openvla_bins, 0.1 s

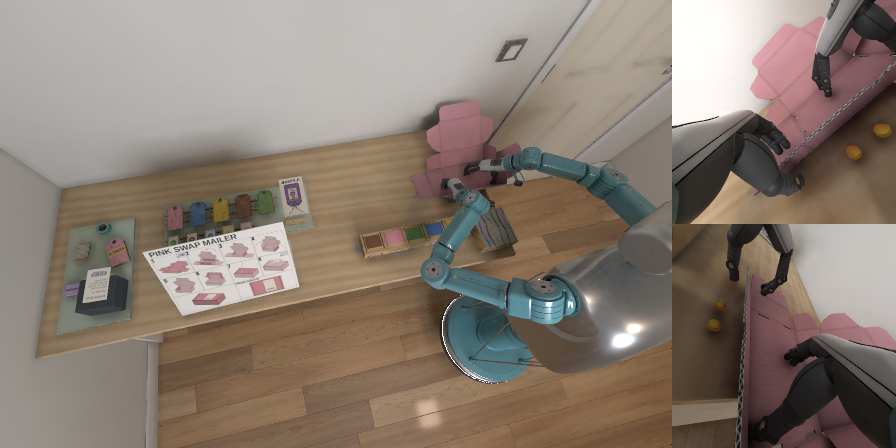R 624 -204 1355, -2 34 94, -92 -38 12, 96, tips 16 -11 122, 21 106 124, 4 106 125. L 466 -124 1292, -6 26 96, 23 94 -24, 42, tips 15 -18 124, 21 -75 125, 4 -76 125. Base. Camera 1151, 2 -41 -91

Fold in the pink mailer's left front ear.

128 128 128 128 128 128 231 128 128 128 128 128 128 128 128 128 125 118 133 128 128 128 113 128 128 128 128 128 128 128 128 128 128 128 128
